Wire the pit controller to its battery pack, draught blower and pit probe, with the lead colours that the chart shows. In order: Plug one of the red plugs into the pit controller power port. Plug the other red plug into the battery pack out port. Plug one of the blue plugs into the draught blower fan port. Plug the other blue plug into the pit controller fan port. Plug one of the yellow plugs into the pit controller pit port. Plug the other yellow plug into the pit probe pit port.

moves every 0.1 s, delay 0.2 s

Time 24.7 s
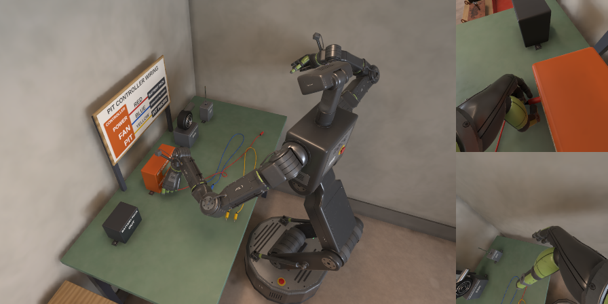C545 R585681580422562506525522594096t515488623i521606624m504606625r487607622l472604602e678687571 L428782470472588539523467591006t518468606i518437608m507457574r490459565l479461560e490739413

L505499498502502505500
L504499498502502505500
L504498499502502504500
L504498499501501503500
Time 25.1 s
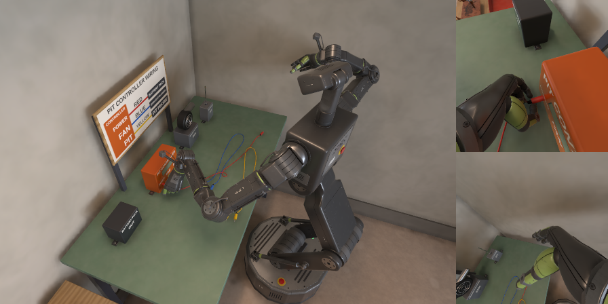C545 R585681580422562506525522594096t515488623i521606624m504606625r487607622l472604602e678687571 L430782470467584542528466590006t518468606i518437608m507457574r490460566l479461560e492740409

L503499498501501503500
hold
hold
hold
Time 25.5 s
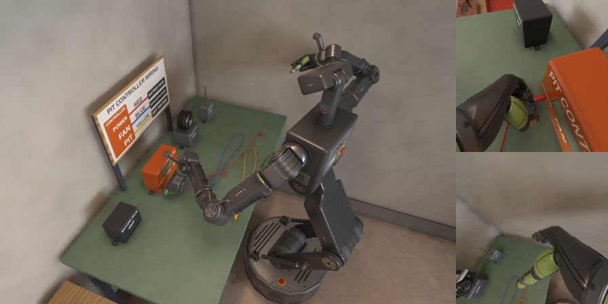C545 R585681580422562506525522594096t515488623i521606624m504606625r487607622l472604602e678687571 L431782470464582544532466588006t518468606i518437608m507457574r490460566l479461560e493740406

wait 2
L507488496t499505500i499496500
L515477494
L523470494500502500500
L528470499500504501500
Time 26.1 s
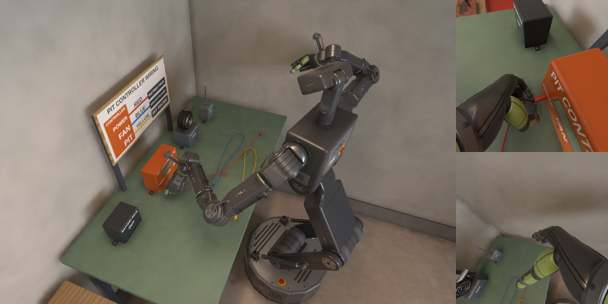C545 R585681580422562506525522594096t515488623i521606624m504606625r487607622l472604602e678687571 L432780469463581545533466588007t518469606i518436608m507457574r490460566l479461560e493740404

L533477511499509502500e499495495
L537486523499514503500e499500503
L539493531499517504500e500506509
L539498535499518504500e500509515
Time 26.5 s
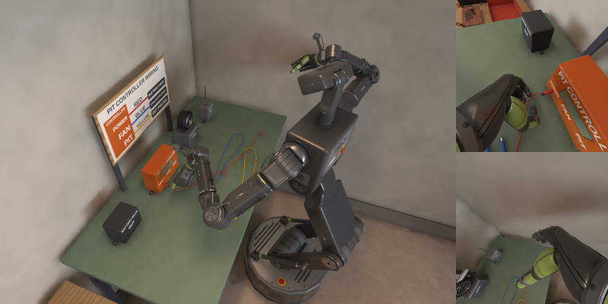C545 R585681580422562506525522594096t515488623i521606624m504606625r487607622l472604602e678687571 L444768470465581547540467586013t517473606i517433608m507457574r490460566l479461560e493737400

L538499535499518504500
L539498535499519504500
L539498535499519504500
L538499535499519504500e500509525
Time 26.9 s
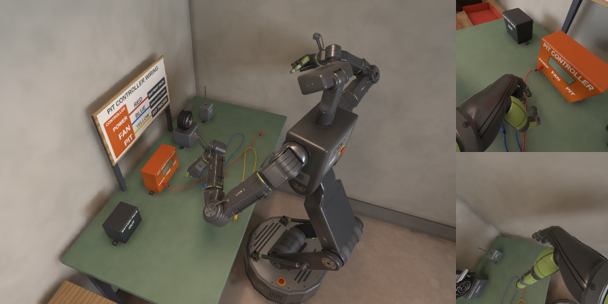C545 R585681580422562506525522594096t515488623i521606624m504606625r487607622l472604602e678687571 L459767483473580553560471575013t517473606i517433608m507457574r490460566l479461560e493740406

L538499535499518504500e499507526
L538498535499518504500
L538498535499519504500
L538499535499519504500
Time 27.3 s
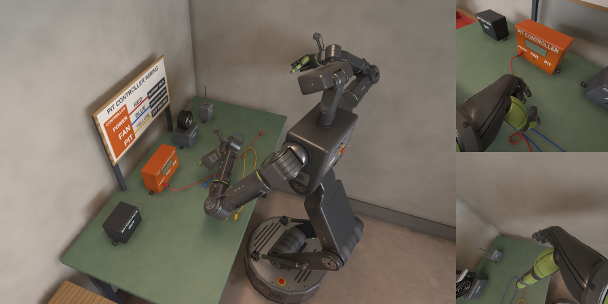C545 R585681580422562506525522594096t515488623i521606624m504606625r487607622l472604602e678687571 L479767501485580558582478552013t517473606i517433608m507457574r490460566l479461560e493745417

L538499535499518504500e503504531
L538499535499518504500e503501532
L538498535499519504500e504501532
L538498535499519504500e506501533
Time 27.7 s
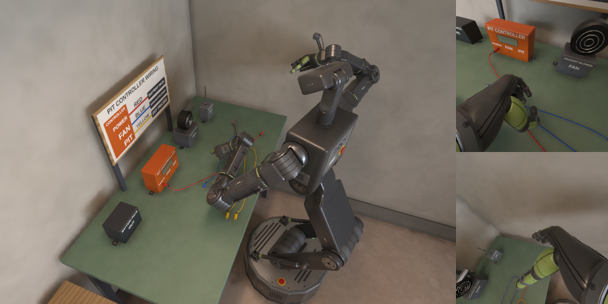C545 R585681580422562506525522594096t515488623i521606624m504606625r487607622l472604602e678687571 L496767517497581559595484527013t517473606i517433608m507457574r490460566l479461560e495748431

L538498534499518504500e507500533
L538499534499518504500e508498533
L538499535499519504500e509496533
L538498535499519504500e511495532
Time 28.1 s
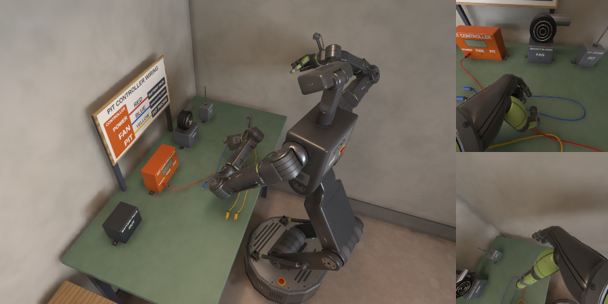C545 R585681580422562506525522594096t515488623i521606624m504606625r487607622l472604602e678686571 L514767533508582556600490500013t517473606i517433608m507457574r490460566l479461560e498748446

L538498535499519504500e512493533
L538498535499518504500e513492533
L538499534499518504500e515492532
L536502533499517504500e516492529
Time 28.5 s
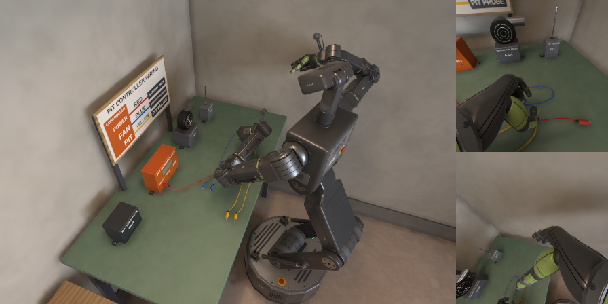C545 R585681580422562506525522594096t515488623i521606624m504606625r487607622l472604602e678686571 L531767550519584550596496472013t517473606i517433608m507457574r490460566l479461560e502746460

L528510527499513503500e515496522
L520517520500508501500e514501514
L511518512e511503508
L506514506500501500500e505499505
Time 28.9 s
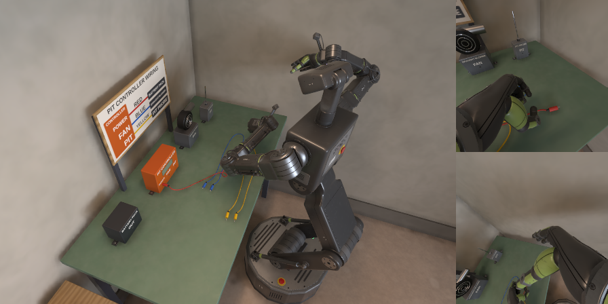C545 R585681580422562506525522594096t515488623i521606624m504606625r487607622l472604602e678686571 L546769564525587543586500449013t517473606i517433608m507457574r490460566l479461560e509743473

L502507502e501498503
Le500499502
L500499498
L500499498
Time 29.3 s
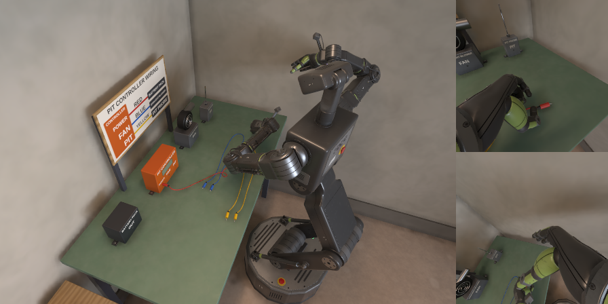C545 R585681580422562506525522594096t515488623i521606624m504606625r487607622l472604602e678686571 L550776568527587542584500446013t517473606i517433608m507457574r490460566l479461560e512743475

hold
hold
hold
L502507503501501500500e501496504
L504515508e504497506
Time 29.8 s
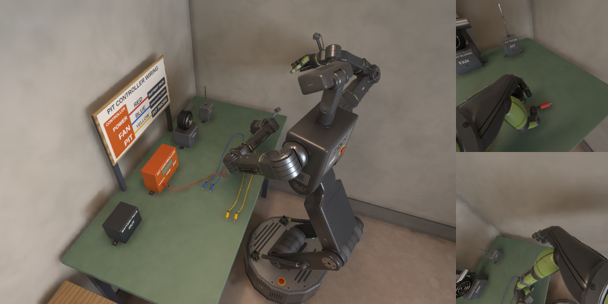C545 R585681580422562506525522594096t515488623i521606624m504606625r487607622l472604602e678686571 L550776568527587542585500447013t517473606i517433608m507457574r490460566l479461560e511743475

L505518510500502500500
L506519509500502500500
L505516508
L504513505500501500500
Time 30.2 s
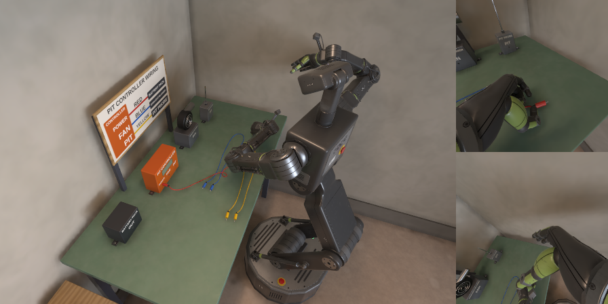C545 R585681580422562506525522594096t515488623i521606624m504606625r487607622l472604602e678686571 L551783572528587542583500445013t517473606i517433608m507457574r490460566l479461560e513743477

L502511503
L502509502
L502508501501500500500
L501507501
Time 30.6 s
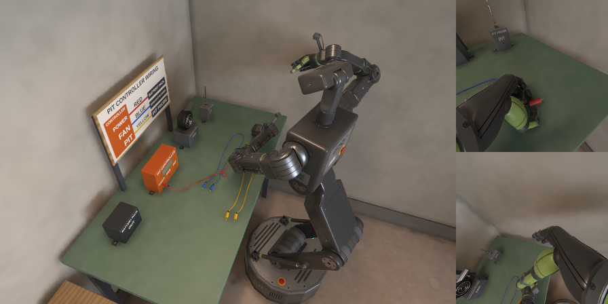C545 R585681580422562506525522594096t515488623i521606624m504606625r487607622l472604602e678686571 L553789575528587541583500444013t517473606i517433608m507457574r490460566l479461560e517745478

hold
L500500499
hold
hold
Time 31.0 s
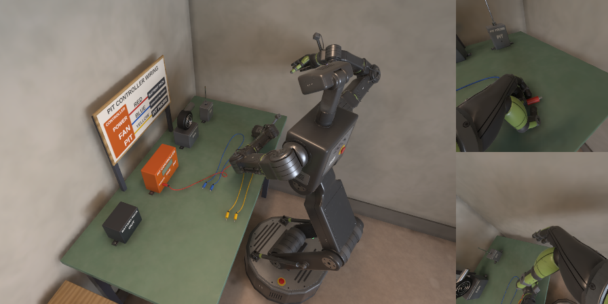C545 R585681580422562506525522594096t515488623i521606624m504606625r487607622l472604602e678686571 L553791576528586542583500444013t517473606i517433608m507457574r490460566l479461560e518746478

hold
Lt500496501i501505500
hold
L500500499t500496500i501506499
Li501506500
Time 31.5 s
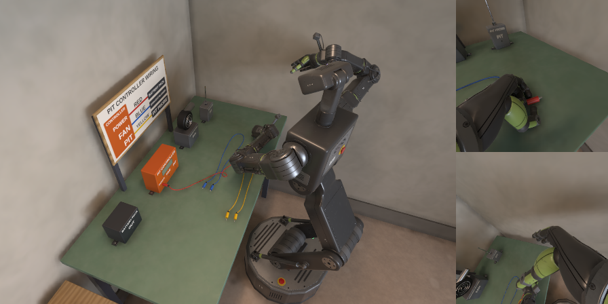C545 R585681580422562506525522594096t515488623i521606624m504606625r487607622l472604602e678686571 L553791575528586542583500444009t518471606i518436608m507457574r490460566l479461560e518746478

Li500505500
Lt499498500i500505500
Lt500497500i500499499
Lt500500499i501502499
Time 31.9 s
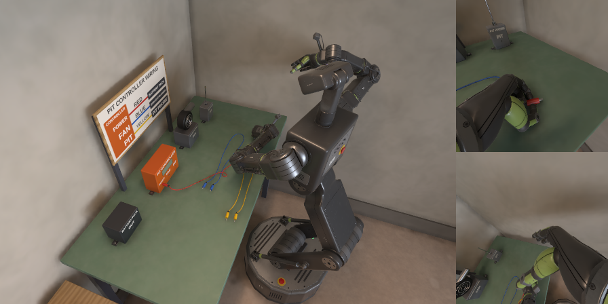C545 R585681580422562506525522594096t515488623i521606624m504606625r487607622l472604602e678686571 L553792576528586542583500444003t518468606i518442608m507457574r490460566l479461560e519746478

Lt500498499i501504498m500500498r500499498l500500498
Lt500497499i501506498m500500497r500500497
Lm500500497r500500497l501500497
Lt500496499i501505498m500500497r500500497
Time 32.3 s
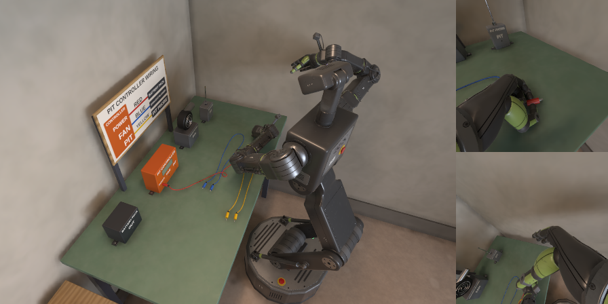C545 R585681580422562506525522594096t515488623i521606624m504606625r487607622l472604602e678686571 L553792576528586542583500444002t518467606i519443608m507457572r490460565l479461558e519746478

Lt500496498m500500497r500500497l501499497
Li501506497m500500497r500500497
Lt500496498m500500497r500500497l500500498
Lt500497499i500505498m500500497r500499497l500500498
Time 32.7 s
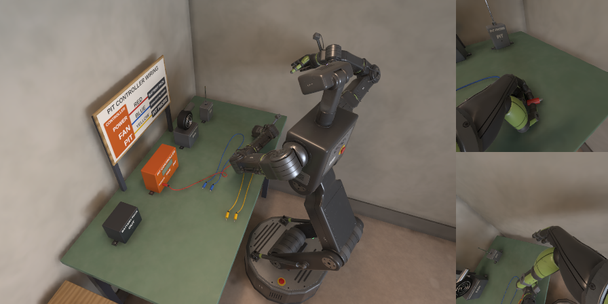C545 R585681580422562506525522594096t515488623i521606624m504606625r487607622l472604602e678686571 L553792575528586542583500444001t518466606i519443608m507457568r490460561l479460555e519746478

Lm500499498l500499498
Lm500499498
Lt500495498i501506497r500499499l500499499
Lm500499498l500499499
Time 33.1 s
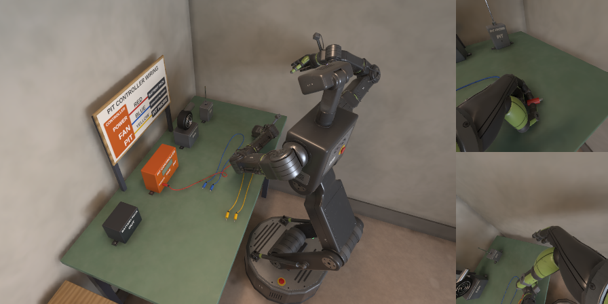C545 R585681580422562506525522594096t515488623i521606624m504606625r487607622l472604602e678686571 L553792575528586542583500444002t518466606i519443608m507456565r490459558l479460553e519746478

L500498499r500499499
L500496499
L500493499t500496498r499499499
L500489499t500498499i501504499m500500501r499499500e497494503
L500486499m500501503r500500502l500501502
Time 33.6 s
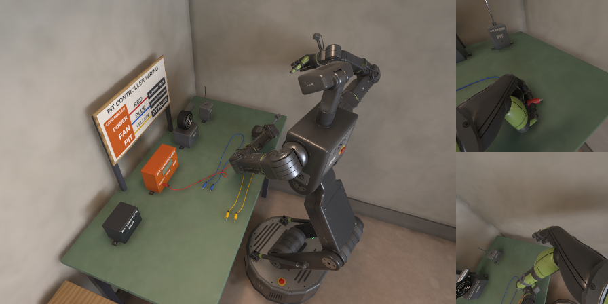C545 R585681580422562506525522594096t515488623i521606624m504606625r487607622l472604602e678686571 L553791575528586542583500444002t518466606i519444608m507455563r490458557l478458552e518746478

L500483498m500501504
L500481498i500504498r500501502l501501502
L500482499
L501487499
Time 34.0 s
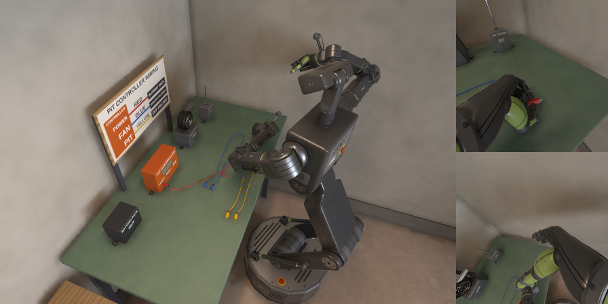C545 R585681580422562506525522594096t515488623i521606624m504606625r487607622l472604602e678686571 L553787576528586542583500444002t518466607i519443609m507456565r490458558l478459553e517744479

L501493499
hold
hold
hold
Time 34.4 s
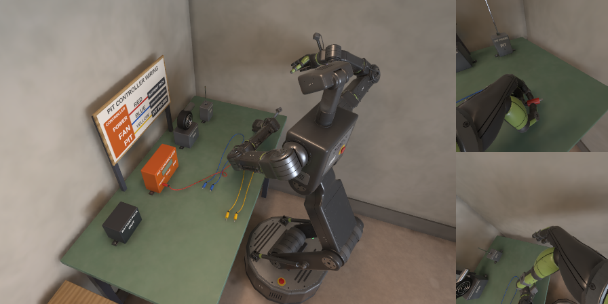C545 R585681580422562506525522594096t515488623i521606624m504606625r487607622l472604602e678686571 L553780576528586542583500444002t518467607i518443609m507456567r490459559l479460554e516742480

hold
L493496488500498500500t500495498i501506497m500500501r500500501l500500501e492499495
L485494477500495499500t500493496i502509495m500500499r500499500l500499500e485501487
L478492469500493499500t500492496m500499498r500499498l500499498e481503480
L475490463500491499500t501490495i502510494m500500497e480504475
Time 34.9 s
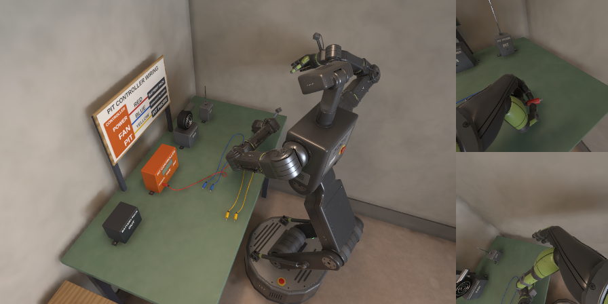C545 R585681580422562506525522594096t515488623i521606624m504606625r487607622l472604602e678686571 L551779573527586542584500446002t518466607i518444609m507456567r490459560l478460554e514742478

L473488459500490498500t501491495m500500497r500499497l500499498e479504472
L471488457500490498500t501489494i502511494m500500498e479503469
L470489456500490499500t501487493i502512493l500500499e480502467
L471489456500489499500t501486492i502514491e482501467
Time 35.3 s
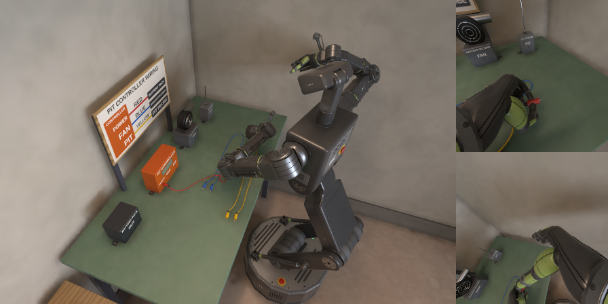C545 R585681580422562506525522594096t515488623i521606624m504606625r487607622l472604602e678686571 L540775556523586546591499458001t518466607i519444608m507456564r490457557l478458552e505743467

L470490456500488498500t502484491i501515490e483500466
L470492456500488498500t503482489i501516489e484499464
L470494456500488499500e486498462
L470495456500488499500e488497461
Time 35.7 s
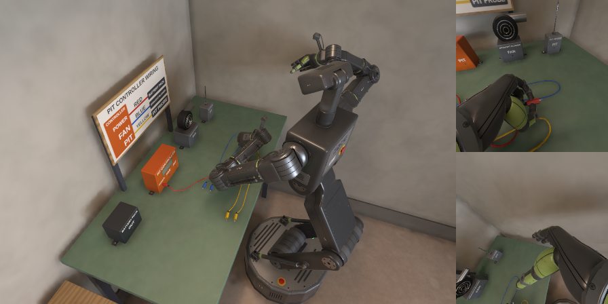C545 R585681580422562506525522594096t515488623i521606624m504606625r487607622l472604602e678686571 L527771538517585550596497473001t517466607i519445608m507455563r490457556l478458551e497744452

L470497456500487498500e490496459
L470499455500487498500e492495457
L469500456500487498500e494492456
L470501456500486498500t502485491i503514491m500499499e496490456
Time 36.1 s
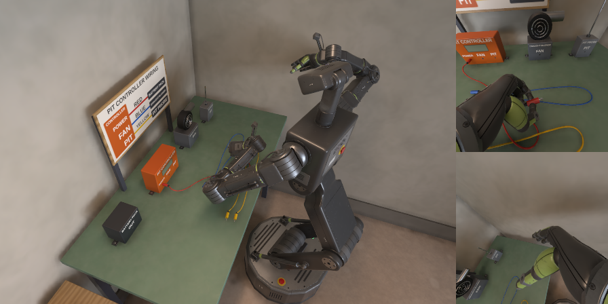C545 R585681580422562506525522594096t515488623i521606624m504606625r487607622l472604602e678687571 L513769518509585552600495492001t517466606i519445608m507455563r490457556l478458551e491743434

L470501457500486499500t502489494i502510494r500500499l500499499e498487456
L470501456500486499500t501492496i501508496e500483455
L470502456500486498500e501480455
L470502456500486498500e503477456
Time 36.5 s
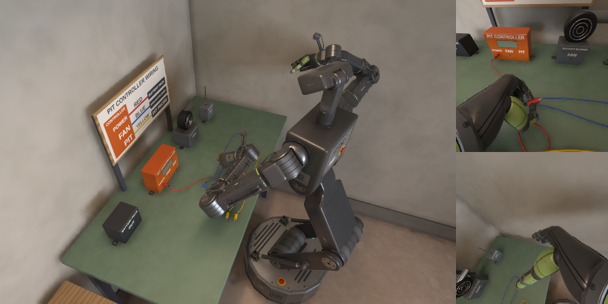C545 R585681580422562506525522594096t515488623i521606624m504606625r487607622l472604602e678687571 L500769499499585553599493513002t518466607i519445608m507455562r490457556l478458551e489738414

L470501456500486498500e505473457
L470501457500487498500e507469460
L470501457500487499500e508467463
L470501456500486499500
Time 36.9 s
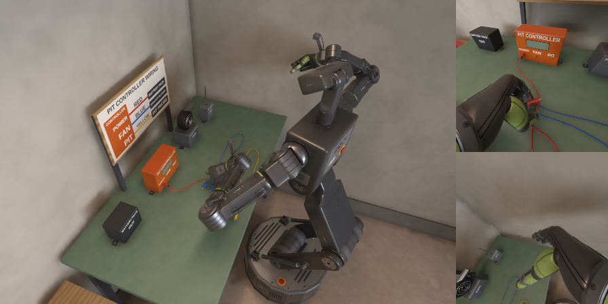C545 R585681580422562506525522594096t515488623i521606624m504606625r487607622l472604602e678687571 L486770480490585552594490533002t518466607i518444608m507455562r490457555l478457550e490728395

L470502456500486498500
L470502457500486498500
L470501457499486498500
L470501457499486498500
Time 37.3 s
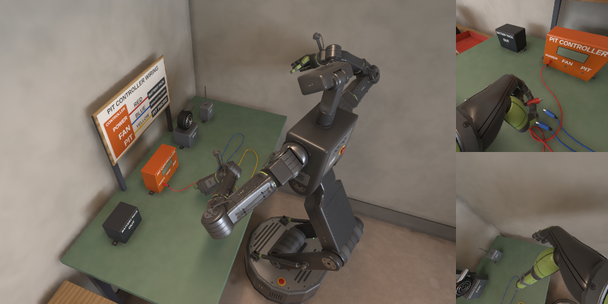C545 R585681580422562506525522594096t515488623i521606624m504606625r487607622l472604602e678687571 L473770461482585550585488552002t518466607i518444608m507455562r490457555l478457550e495712379

L470501457500487499500
L470501457500487499500
L470502457500486498500
L470502457500486498500
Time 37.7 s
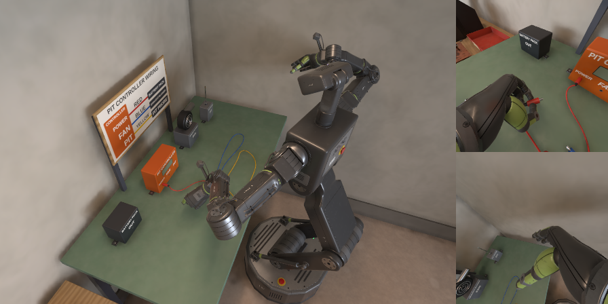C545 R585681580422562506525522594096t515488623i521606624m504606625r487607622l472604602e678687571 L459771441473585545572486568002t518466607i518444608m507455562r490457555l478457550e500698371

L471501457499486498500
L471501458499486498500
L470501458500487499500
L470501459500487499500
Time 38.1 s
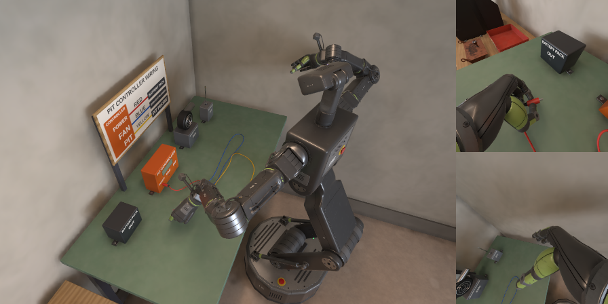C545 R585681580422562506525522594096t515488623i521606624m504606625r487607622l472604602e678687571 L446771422467586539555485582002t518466607i518444608m507455562r490457555l478457550e504690367

L470503464499487498500
L471506471499489498500
L473511484500492499500t501491495l501501501
L474515496500494500500t501489493i502510494
